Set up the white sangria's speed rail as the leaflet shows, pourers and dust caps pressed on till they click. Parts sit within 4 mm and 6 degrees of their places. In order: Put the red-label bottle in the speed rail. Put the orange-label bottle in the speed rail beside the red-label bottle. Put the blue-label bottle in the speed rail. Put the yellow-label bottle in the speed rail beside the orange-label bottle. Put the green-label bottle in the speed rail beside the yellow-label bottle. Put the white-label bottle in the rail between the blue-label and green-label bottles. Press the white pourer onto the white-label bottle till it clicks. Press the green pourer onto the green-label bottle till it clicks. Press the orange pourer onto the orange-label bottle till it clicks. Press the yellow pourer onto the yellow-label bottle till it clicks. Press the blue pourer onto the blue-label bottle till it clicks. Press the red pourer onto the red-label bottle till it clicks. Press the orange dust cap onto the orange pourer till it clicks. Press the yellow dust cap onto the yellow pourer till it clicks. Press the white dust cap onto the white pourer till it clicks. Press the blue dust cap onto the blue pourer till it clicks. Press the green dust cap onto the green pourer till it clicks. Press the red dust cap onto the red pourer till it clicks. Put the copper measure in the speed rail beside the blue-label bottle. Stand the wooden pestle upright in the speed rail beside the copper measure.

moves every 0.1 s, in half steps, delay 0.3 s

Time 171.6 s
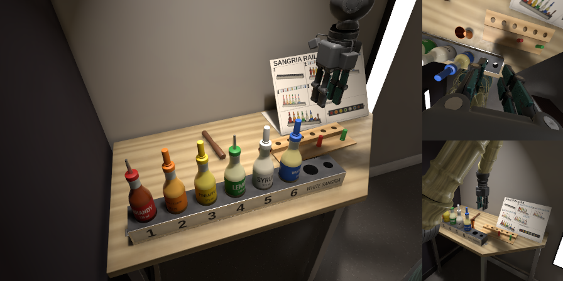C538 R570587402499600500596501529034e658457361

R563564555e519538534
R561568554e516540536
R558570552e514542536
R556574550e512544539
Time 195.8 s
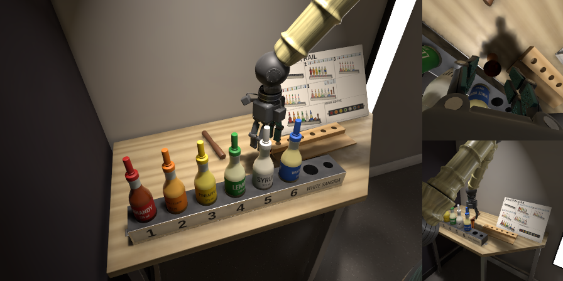C538 R532626403500600500575500567065e609475388

hold
hold
R500498500500500500460
R498500500500500500460
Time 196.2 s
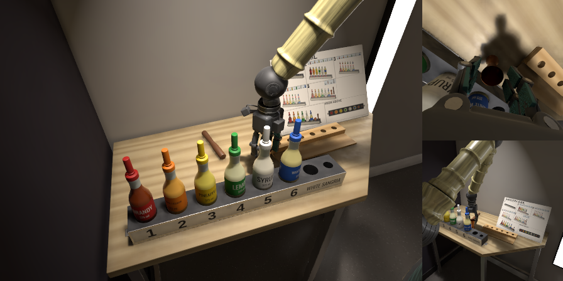C538 R532634403500600500575500567057e604480391

R498500500500500500460
R500498500500500500460
hold
hold
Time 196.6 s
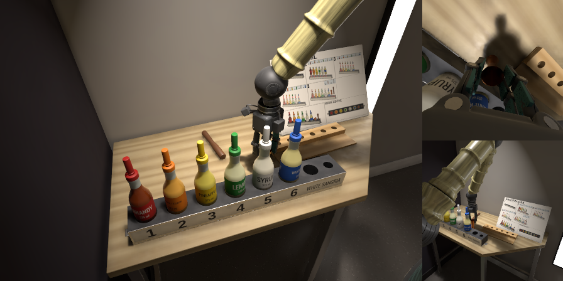C538 R532634403500600500575500567039e604480391

R500500498
hold
hold
hold
hold
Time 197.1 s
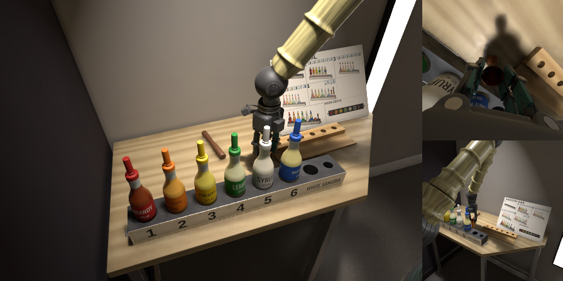C538 R532634403500600500575500567039e604480391

R502476500500498500500
R510452502500494500500
R533436503500486500500e577478490
R554432506500478500500e606482490
R566434508500472500500
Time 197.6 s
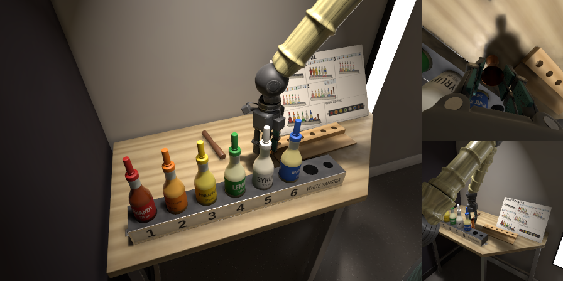C538 R532632403500600500574500567039e605479390

R570440508500468500500
R568448498500468498500
R564456484500468498500
R557470465500468498500e584500481
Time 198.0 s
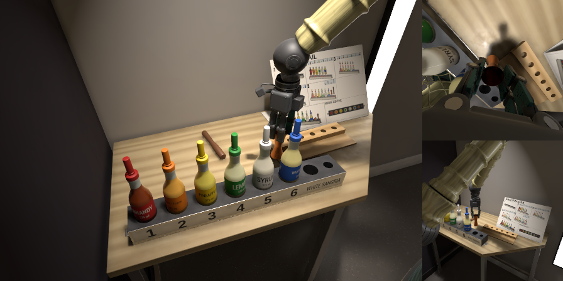C538 R544616405499600500560500580039e626474387

R552486446500468498500e568504484
R543506435500470498500
R533522434500474498500
R519528453498484498500
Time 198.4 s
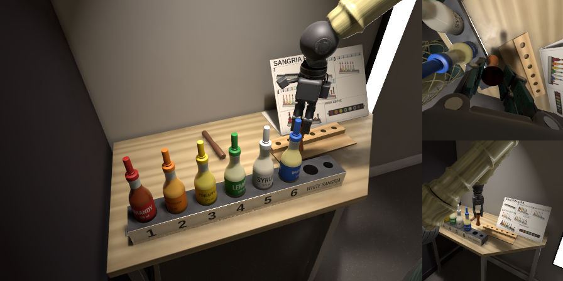C538 R557608402499600500542500591039e648473383

R508528474498492500500e496508511
R503520491e496510511
R502512498e495506507
R500504498e496502503
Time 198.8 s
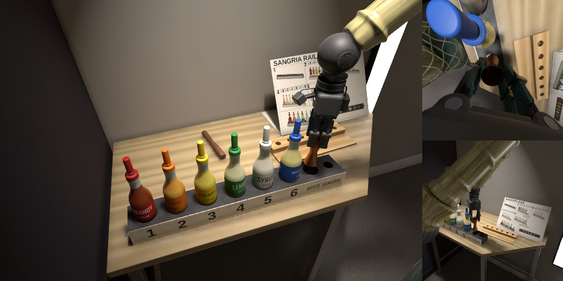C538 R564612388500600500524500597039e653472381

Re498500500
hold
hold
hold
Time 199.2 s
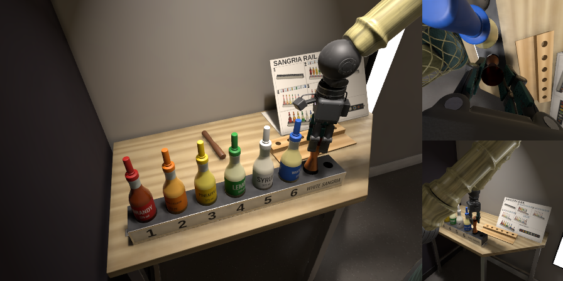C538 R565614388500600500523500597039e653474382

R500510500
R502520500502500498500
R502524500
R500520500
R500510500
hold
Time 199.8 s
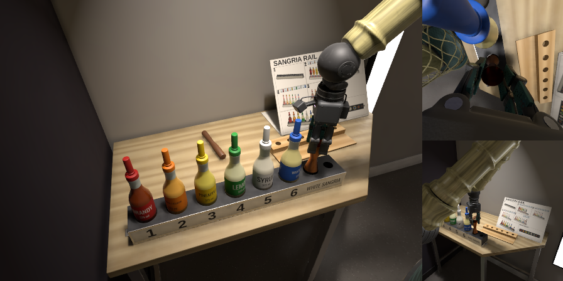C538 R565616388500600500523500597039e650474383

hold
hold
hold
R500518498e492512511
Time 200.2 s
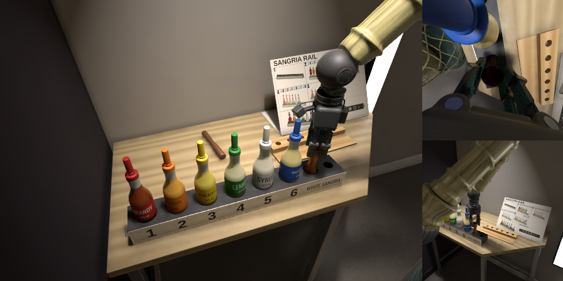C538 R565620388501600501523499597039e648474384

R500538498
R498550500
R498548500
R500536500
R500522500
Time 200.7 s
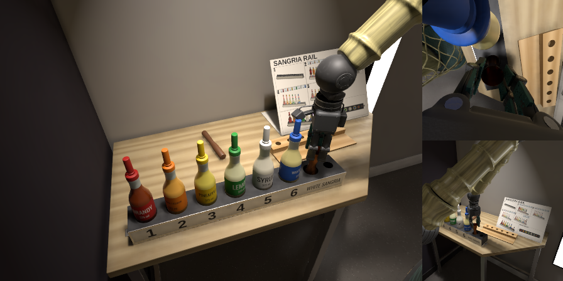C538 R565624388501600501523499597039e645476387

R500510500e499510508
Re505506503
R500500498
hold
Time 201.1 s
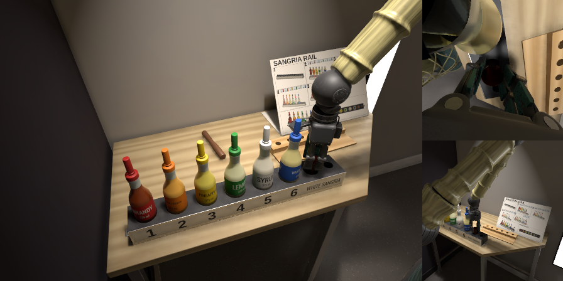C538 R565632388501600501523499597039e638479390

R500500498500500500514
hold
R500498500
R500496500
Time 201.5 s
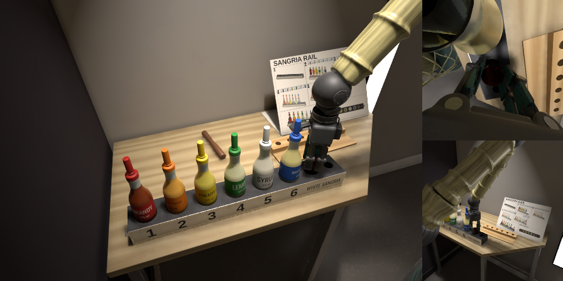C538 R565633388501600501523499597039e638479390

R500490500
R500470500
R501448508
R511452543e565500486
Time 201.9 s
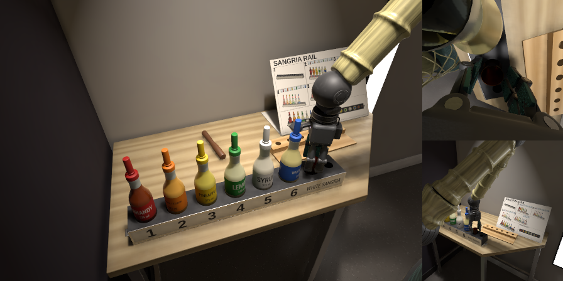C538 R565633388500600501523499597053e639479390

R520470582e573524501
R528492605e560534509
R522502608500502498496e539536516
R499508601500506498500
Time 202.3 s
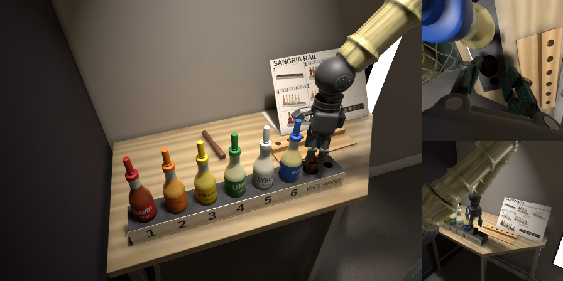C538 R566624392500600501523499597053e648477387

R472512597499514496500
R442518586497520494500e423524540
R420520571497524492494e401524541
R409520556497528492500e390524537
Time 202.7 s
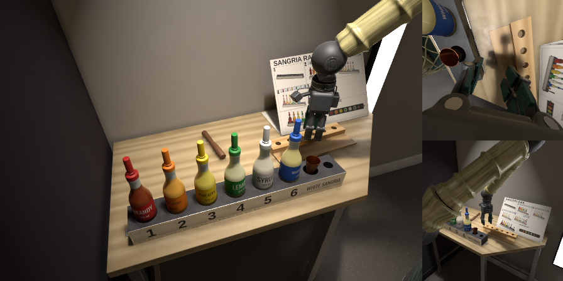C538 R570623412500600500524500597049e656485391

R401516543497530494500e387526531
R396516536497528494500
R396518532495528495500
R393520528495530495500
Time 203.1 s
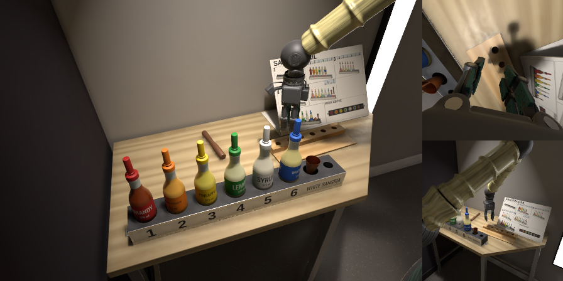C538 R554627431506600495542502591043e637491399

R392518524497530494500e395540512
R392516522497528494500e398546509
R394518522495528495500e398550505
R394518522495530495500e399554501
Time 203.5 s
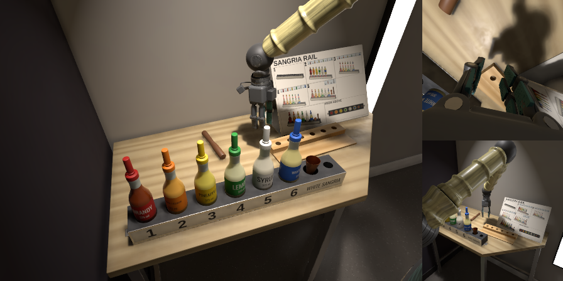C538 R532631439509599489561503579043e612498404

R394518522497530494500e401560499
R394518520497528494500e404566494
R402518519497526494500
R423516516497520496500
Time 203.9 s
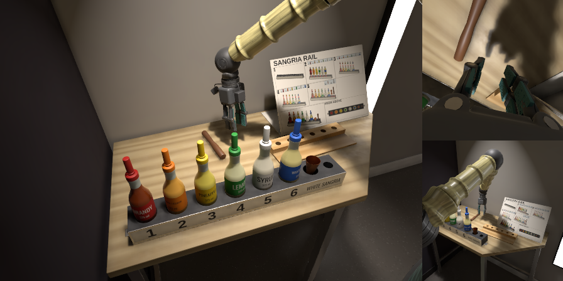C538 R508635444511598483577502563043e589509405

R447510510498514498500
R468506505500508500500
R484504502502504500500
hold
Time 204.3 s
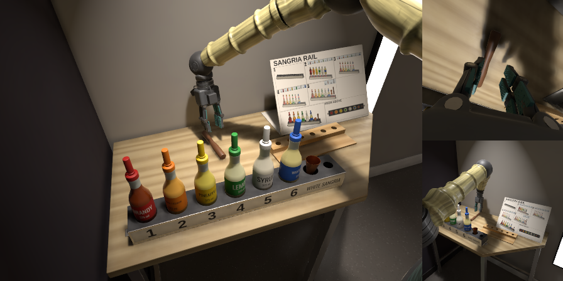C538 R487639448512597477588500547043e569524404

R498500500
hold
R500500498
hold
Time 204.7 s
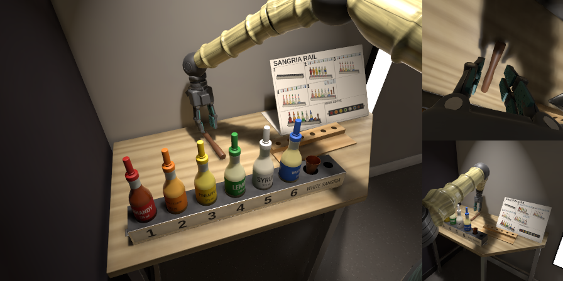C538 R483640449512597477590500544043e565527403

hold
hold
R504516497
R507532495498502500500
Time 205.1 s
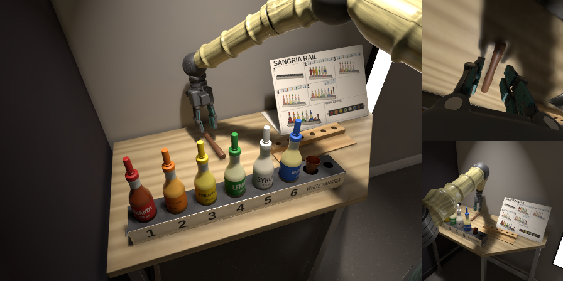C538 R483640449511597477590500544043e565527403

R505544495
R502546500
R500538498
R500528498
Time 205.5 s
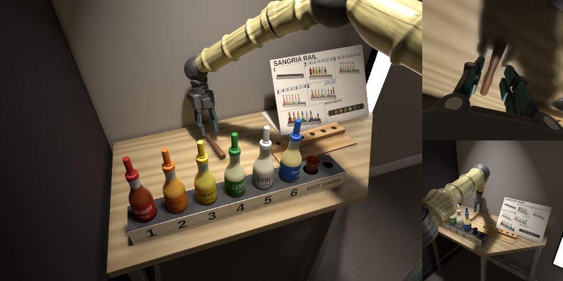C538 R484643449511596476590500543043e565529403

R500514500
hold
hold
R500498500502500500460
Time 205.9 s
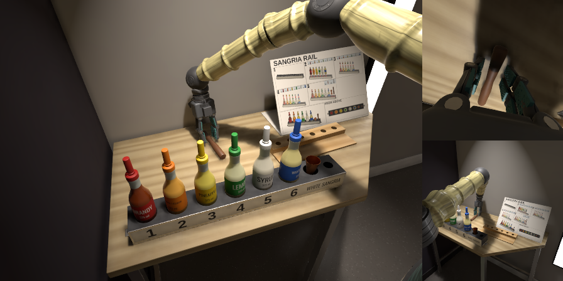C538 R484652448511596476590500543043e564534404

R500498500502500500460
R500498498500500500463
hold
R500500500
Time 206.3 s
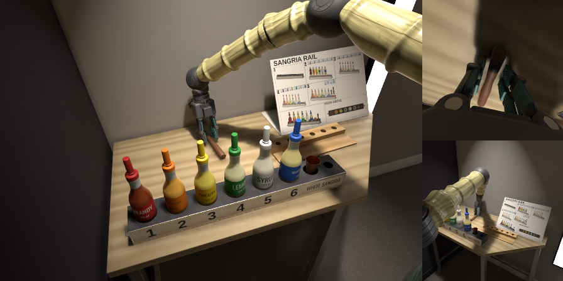C538 R484652449511597477590500543027e563534404

hold
hold
hold
hold
R506472497501498504500e521476505
